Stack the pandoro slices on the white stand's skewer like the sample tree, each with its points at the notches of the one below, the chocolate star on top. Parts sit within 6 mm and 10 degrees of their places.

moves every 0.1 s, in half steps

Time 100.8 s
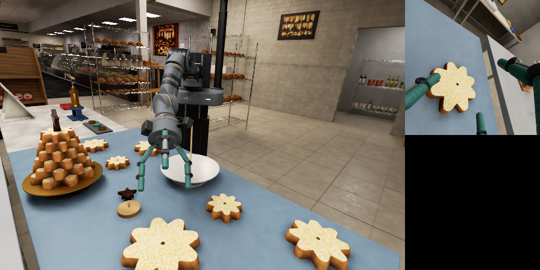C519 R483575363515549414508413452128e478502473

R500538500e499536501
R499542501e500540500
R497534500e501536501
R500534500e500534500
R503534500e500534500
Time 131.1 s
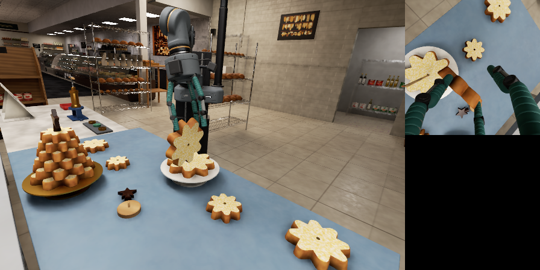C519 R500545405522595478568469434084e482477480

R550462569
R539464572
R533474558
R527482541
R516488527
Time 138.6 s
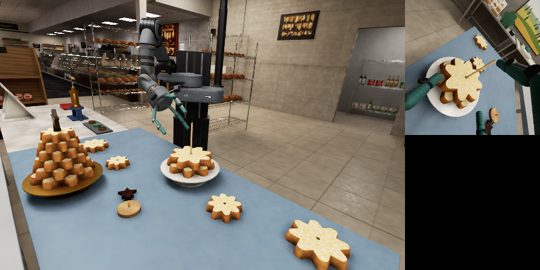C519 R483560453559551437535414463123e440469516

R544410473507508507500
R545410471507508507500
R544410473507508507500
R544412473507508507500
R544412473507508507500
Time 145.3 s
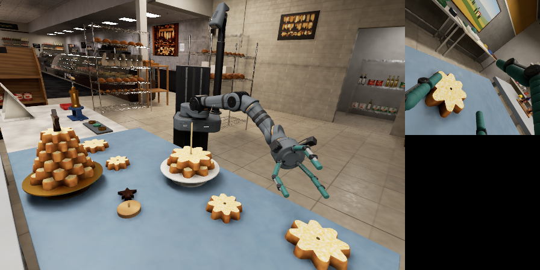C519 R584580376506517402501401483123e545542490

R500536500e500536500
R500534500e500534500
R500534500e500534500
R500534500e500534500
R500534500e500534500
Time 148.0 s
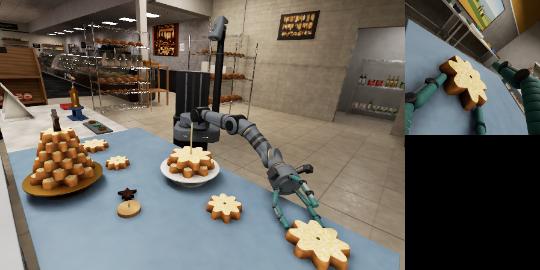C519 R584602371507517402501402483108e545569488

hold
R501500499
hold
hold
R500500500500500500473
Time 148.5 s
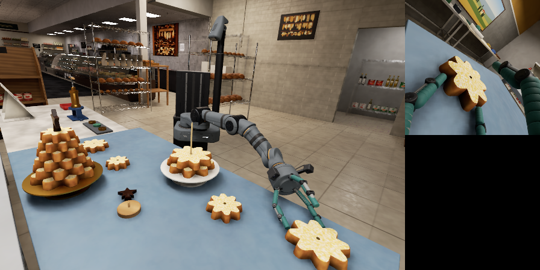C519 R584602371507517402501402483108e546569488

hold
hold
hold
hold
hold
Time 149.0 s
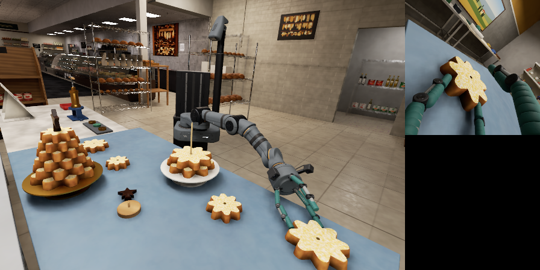C519 R584602371507517402501402483088e546569488

hold
hold
hold
hold
hold
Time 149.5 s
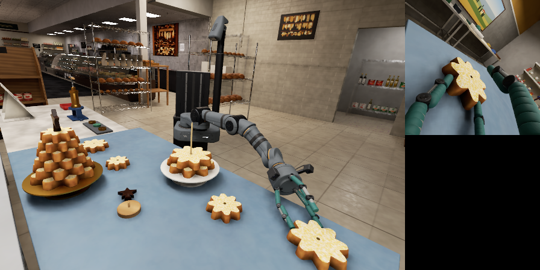C519 R584602371507518402501402483083e546569488

hold
hold
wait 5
R500500500500500500496
hold
R494500509501500501500
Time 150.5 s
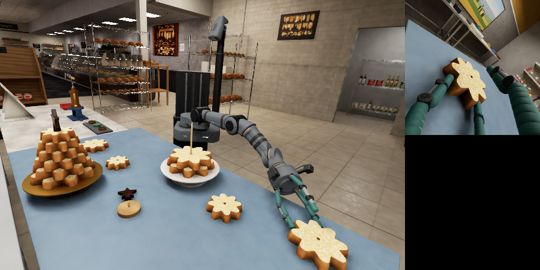C519 R584602371507518402501402483081e546569488

R486500526506500500500
R476498538511500500500
R469498548513500501500
R466500554516502501500
R466500554516502501500
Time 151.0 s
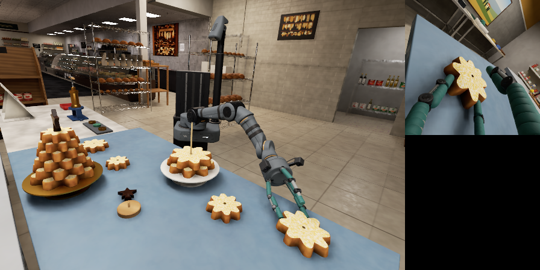C519 R579602380507525403502403475079e541552491

R466500554516500501500
R465502553516500501500
R465500553516502501500
R468500555517502503500
R466502557517502503500
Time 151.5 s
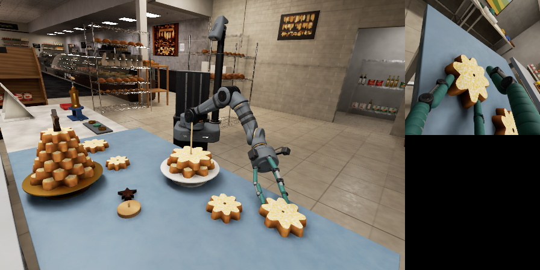C519 R569602396507539408503408461079e534535498

R466502554516502501500
R465502553516502501500
R466500554516502501500
R466500557516500501500
R466502557516500501500
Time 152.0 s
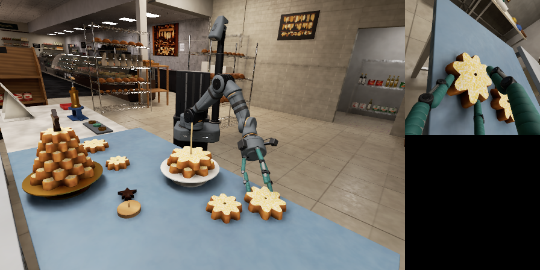C519 R560602411506551415504414449079e527523506

R466502554516502501500
R466502554518502501500
R469500551516500501500
R473500544513500501500
R482502533510502501500
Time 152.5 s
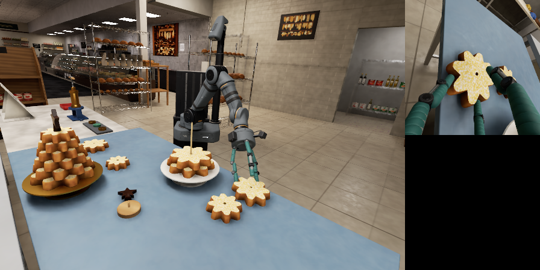C519 R552602425506562422505422438079e519515514

hold
hold
R499502499
hold
hold
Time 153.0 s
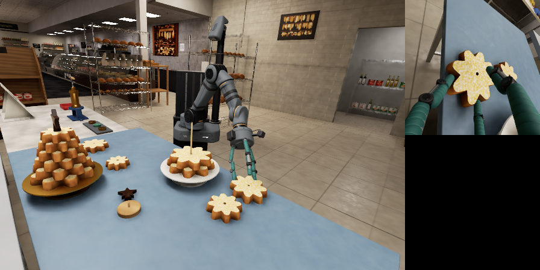C519 R551602426505564423505423436079e519514515

R500500500500500500540
R500500500500500500540
R500500500500500500540
R500500500500500500540
R500500500500500500534
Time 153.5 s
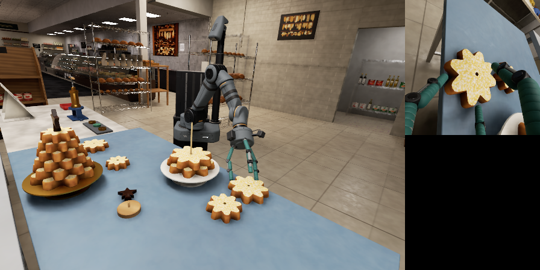C519 R551602426505564423505423436107e519514515

hold
hold
hold
hold
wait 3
R500494503
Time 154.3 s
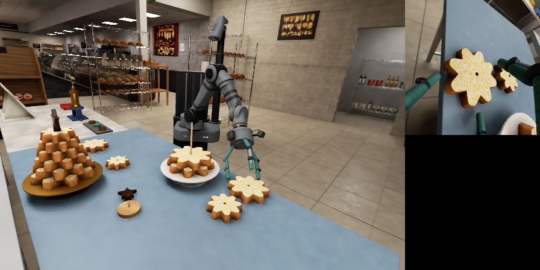C519 R551602426505564423505423436128e519514515

R500482508
R500470514
R499460518
R497458517
R499464516
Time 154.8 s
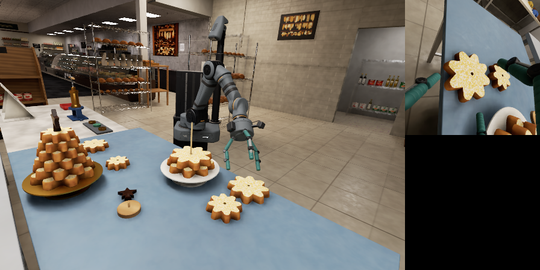C519 R550593431506564423505423436128e516510522

R499478510
hold
hold
R500500500
hold
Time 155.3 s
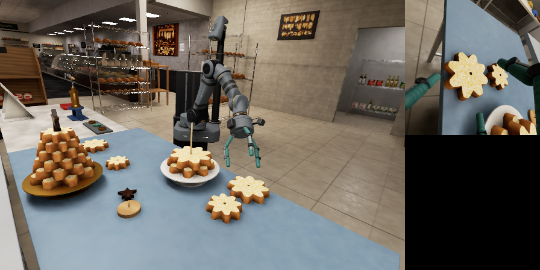C519 R550591432505564423505423436128e515509524

R500496500
R500488500e499490499
R500476500e499476499
R500464500e500464500
R500454500e500458503
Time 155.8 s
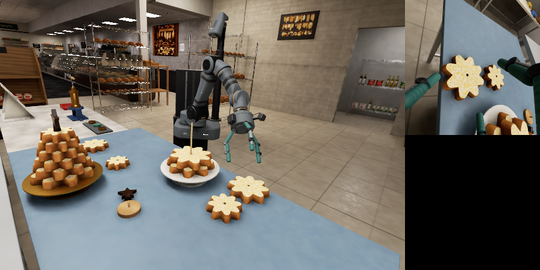C519 R550586432505564423505423436128e515504524

R500448500e499456504
R500450500e499456504
R500456500e500458500
R501460499e501458499
R500460500e501458499
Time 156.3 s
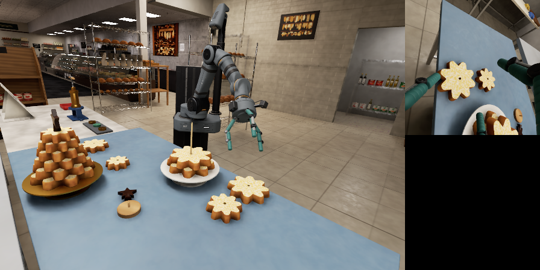C519 R550572431505564423505423436128e515492525

R500460500e500458500
R500460500e500460500
R500460500e500460500
R500458500e500460500
R500458500e500458500
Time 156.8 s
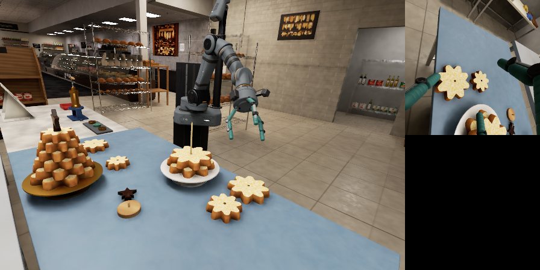C519 R550560432505564423505423436128e515481525

R500460500e501458499
R500460500e501458499
R500464500e501460496
R500474500e501466493
R500488500e501482496
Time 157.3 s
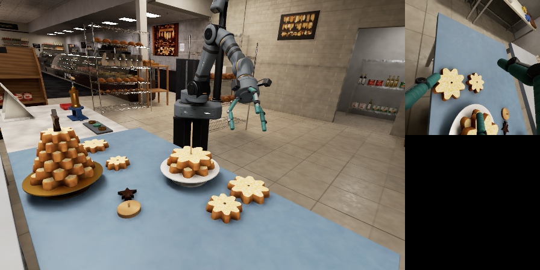C519 R550552432505564423505423436128e515470524

hold
hold
hold
hold
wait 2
Re513498507
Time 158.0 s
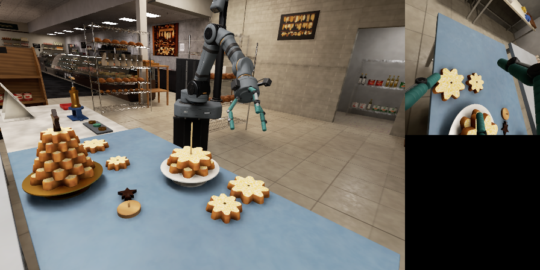C519 R550552432505564423505423436128e515470524

hold
Re518498513
Re521498513
Re520498511
Re520500511
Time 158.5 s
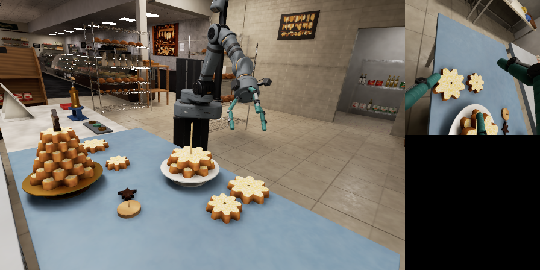C519 R550552432506564423505423436128e520469527

Re518500513
R501504499501496501500
R503518494507486501500
R500536486511476500500
R503552480516464501500
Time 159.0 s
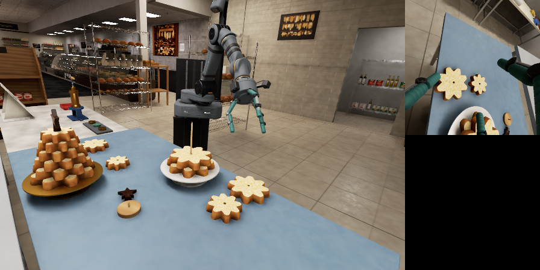C519 R551555430512567427512426434128e519470525

R505562477518454504500
R507566479521448507500
R505568477521446507500
R505568477521446510500
R501568476518446513500
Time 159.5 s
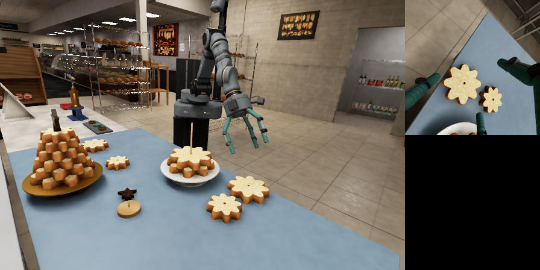C519 R552574424535581452549441435128e513478504

R501570476517446514500
R503570475514446514500
R501568476513448515500
R500562480510454515500
R500550483506464511500
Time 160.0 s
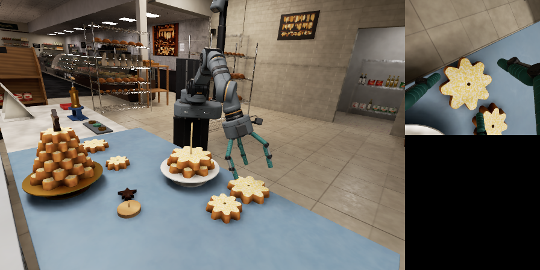C519 R552592418537591483583459461128e511501483

R501532487501476507500
R499514493500488503500
R500504497
hold
hold
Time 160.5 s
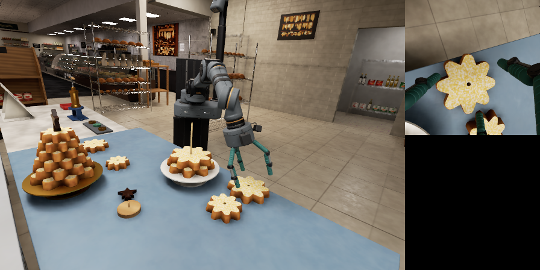C519 R552597416536593489588463471128e511509478

R504510496
R507522493500500500500
R507528493500498500500
R504530496
R503530497
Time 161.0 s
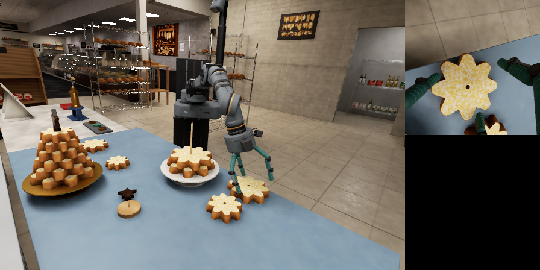C519 R554603415536593489588463471128e512514477

R501526499
R501516499
hold
hold
hold
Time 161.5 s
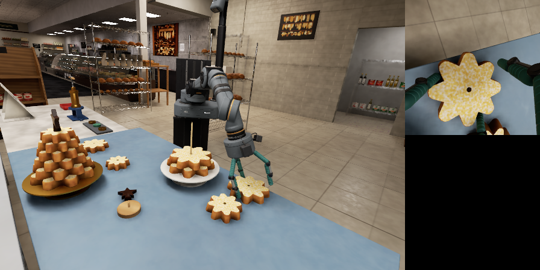C519 R554606415536593489588462471128e513516476

R500500500500500500480
hold
hold
hold
hold
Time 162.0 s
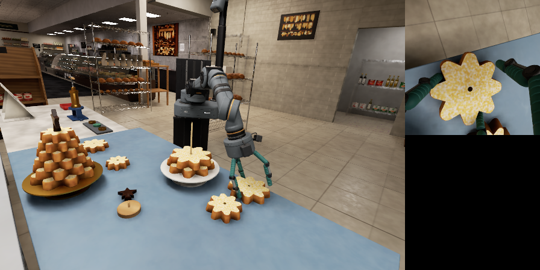C519 R554606415536593489588463471121e513516476

hold
hold
R503502500500500500500
R503502500
hold
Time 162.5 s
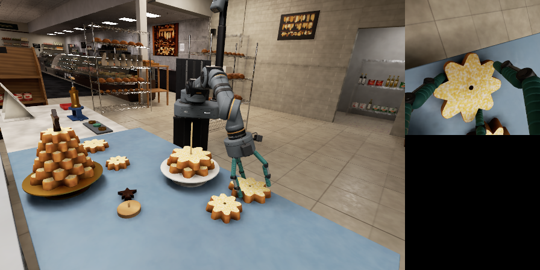C519 R554606415535593489589463471111e513516476

hold
hold
hold
hold
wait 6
R501502499500500500495
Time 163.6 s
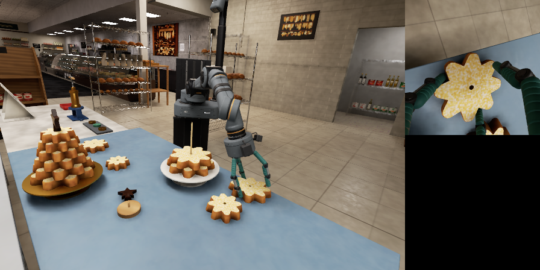C519 R554606415535593489588463471109e513516476

hold
hold
hold
R501492499
R501474499
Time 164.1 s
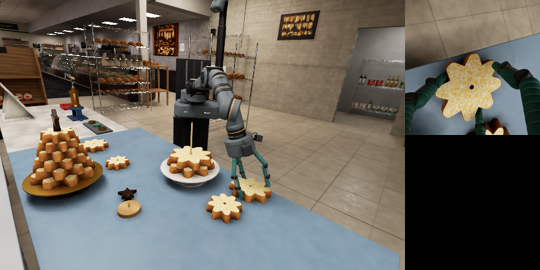C519 R554606415535593489589463471106e513516476

R500452500
R497436500
R492424503500502500500
R483418506500504500500
R473412510500508500500
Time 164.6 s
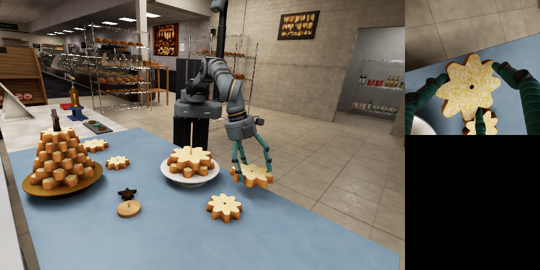C519 R552588416535593488588463470105e511506480

R461408514501510499500
R452408520501512499500
R446406520500514500500
R448406522501514501500
R451408522501514501500
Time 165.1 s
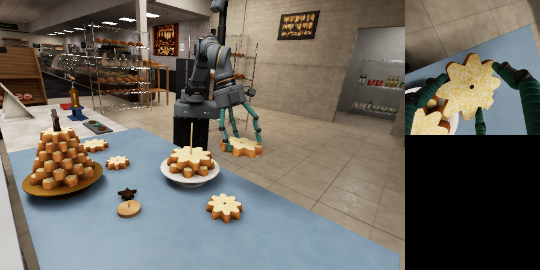C519 R541565420534593483584462461105e503488490

R446412520503514500500
R439412522503514500500
R431418525501516501500
R425432530500520500500
R417456533501522499500
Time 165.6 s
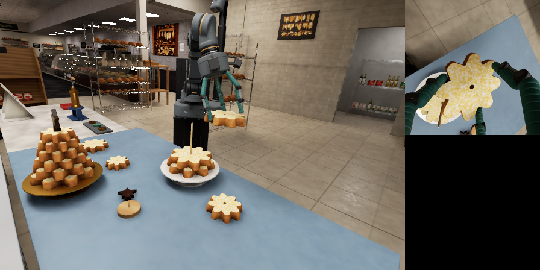C519 R523540427531593478577462448105e495477502

R406488536503524500500
R405510533501524501500
R417518530501522501500
R435516526501516501500
R452514520501512501500
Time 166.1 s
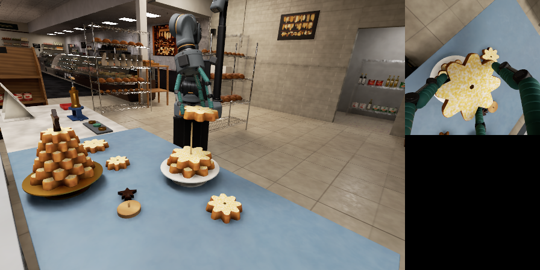C519 R501541435526593472564462434105e486470514

R468510513501508501500
hold
hold
hold
R500510500500502500500
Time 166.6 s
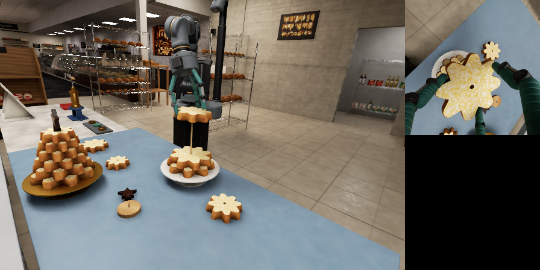C519 R497543437525593472562463431105e485470516

R499522499
R499530499
R500532500
R501534501
R501538501
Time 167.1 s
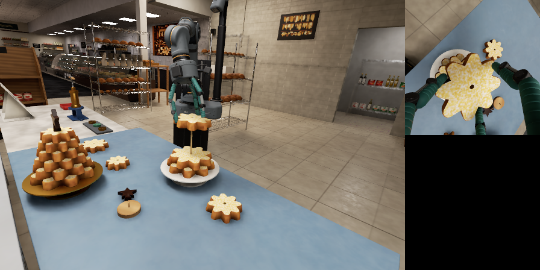C519 R497551436525593472562463431105e485470515

R499550501
R499562501
R500568500
R501566501
R500566503
